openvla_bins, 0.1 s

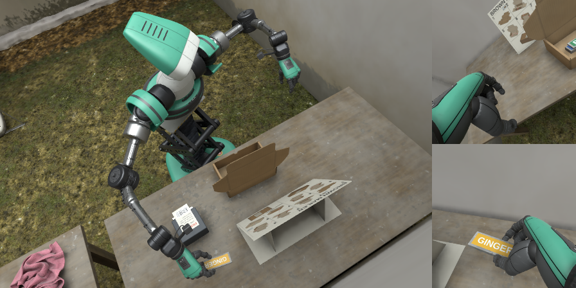R -20 427 1017, 61 24 76, 35 77 -53, 17, tips 17 27 124, 14 72 125, 7 45 62, -10 43 56, -22 42 50. L 328 -269 1328, 14 52 84, -46 -72 52, 36, tips 15 -11 124, 15 -82 125, 6 -44 75, -10 -41 66, -21 -39 60. Base. Camera 2049, -13 -53 -84

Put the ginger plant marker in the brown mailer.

128 128 128 128 128 128 5 128 128 128 128 128 128 128 128 128 128 128 128 128 128 128 128 128 128 128 128 128 96 128 128 128 128 128 128 128 128 128 128 128 128 128 128 128 121 144 116
